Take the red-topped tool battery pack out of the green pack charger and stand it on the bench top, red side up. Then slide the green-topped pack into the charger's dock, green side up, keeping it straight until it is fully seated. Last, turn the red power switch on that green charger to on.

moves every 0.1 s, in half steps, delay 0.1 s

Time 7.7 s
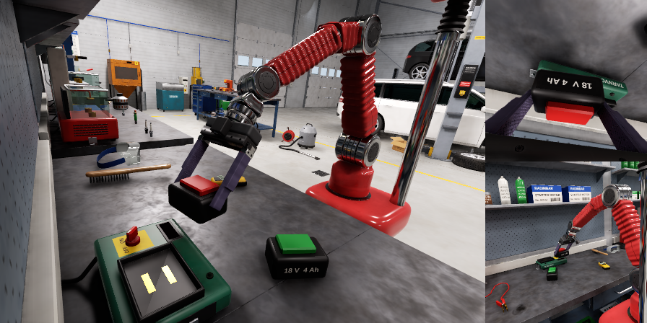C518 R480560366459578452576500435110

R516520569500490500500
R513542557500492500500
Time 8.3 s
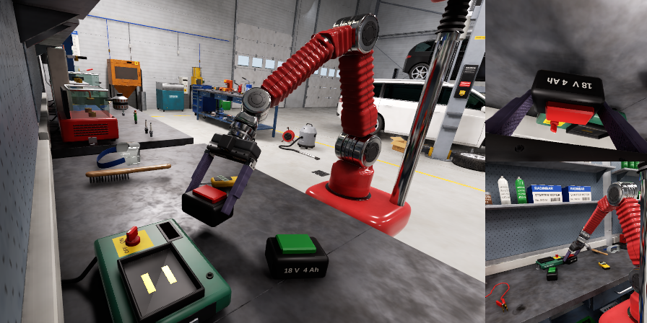C518 R483577380462578450580500439110

R501536501
R501518501
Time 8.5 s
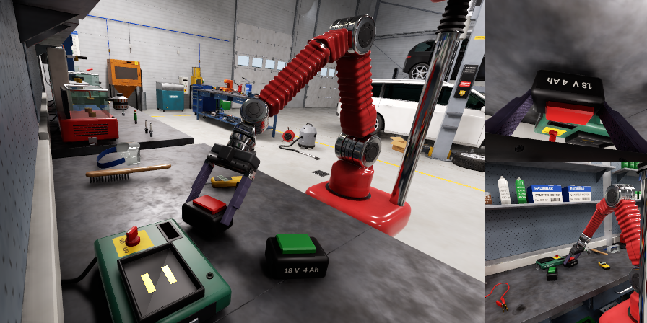C518 R483582380462578450580500439110

R501512501
hold
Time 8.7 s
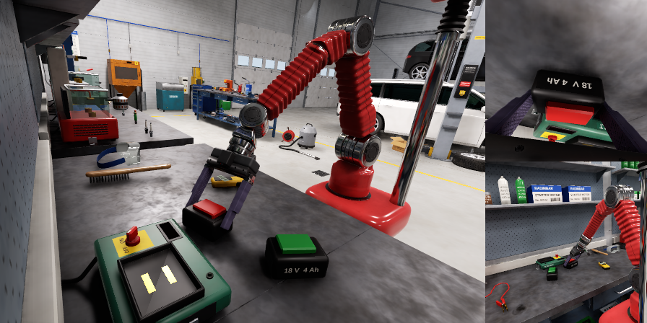C518 R483583380462578450580500439110

hold
R501494501500500500500
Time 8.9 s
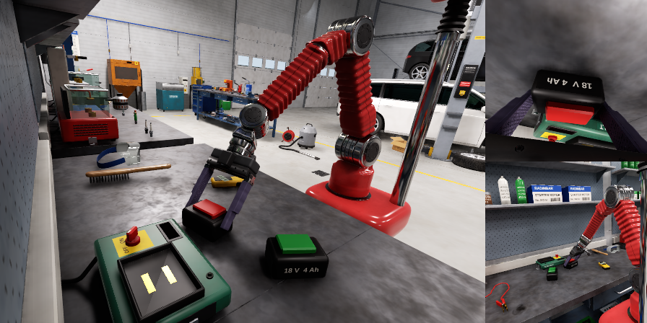C518 R483583380462578450580500440110

hold
hold
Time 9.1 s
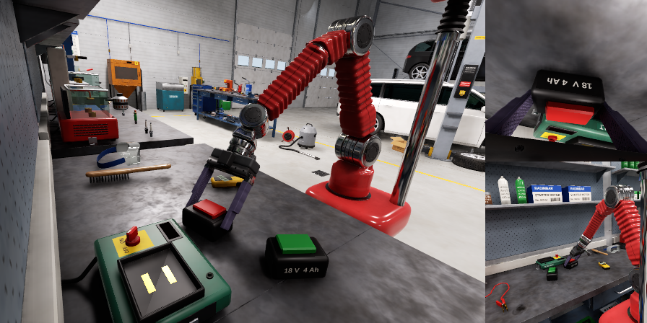C518 R483583380462578450580500440110

hold
R499498499500500500518
hold
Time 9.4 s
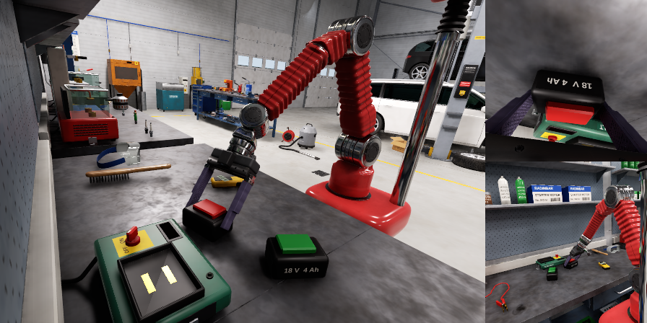C518 R483583380462578450580500440110

hold
hold
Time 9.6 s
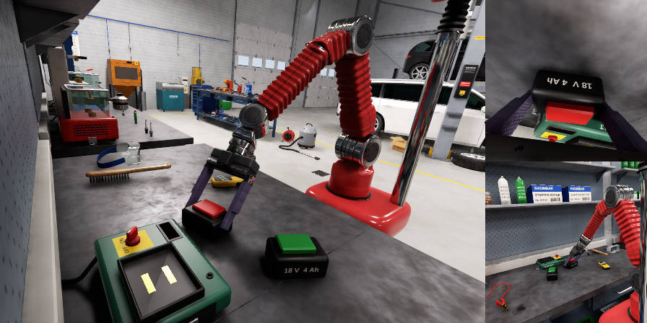C518 R483583380462578450580500440110

hold
hold
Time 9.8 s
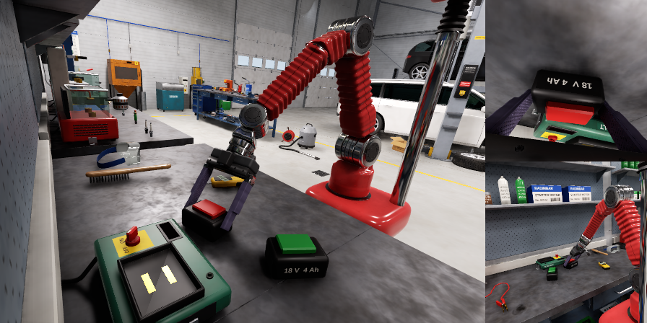C518 R483583380462578450580500439123

R501496501
R504488504
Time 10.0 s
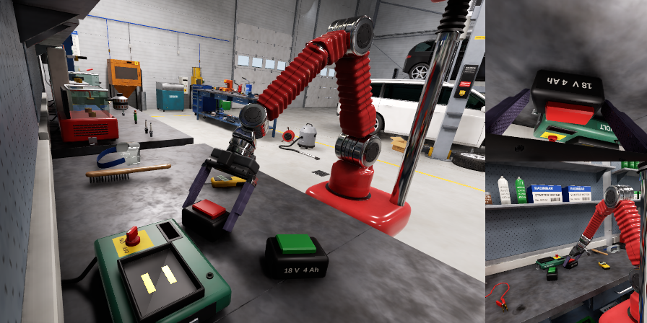C518 R483583380462578450580500440128

R507476507
R513446515
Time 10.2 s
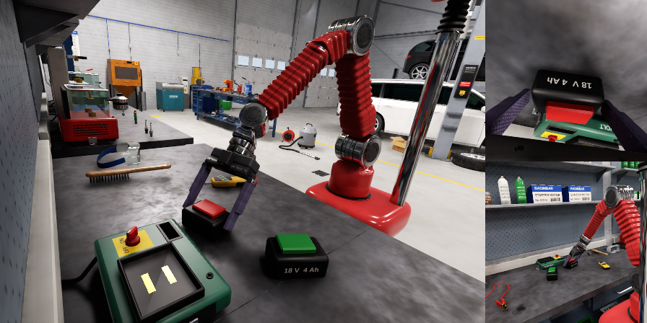C518 R483582380462578450580500439128

R520416522
R537400518500498500500
